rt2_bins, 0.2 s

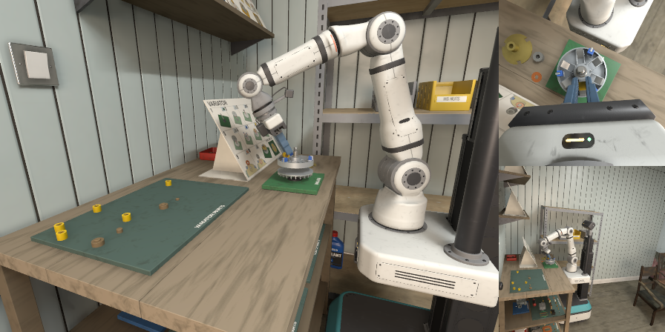R 395 105 951, -43 -26 -86, -51 86 0, 14. Base. Camera 199 888 1117, 37 -89 -26, -93 -38 -2

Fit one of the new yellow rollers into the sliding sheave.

0 128 128 121 128 128 130 227 128 128 128
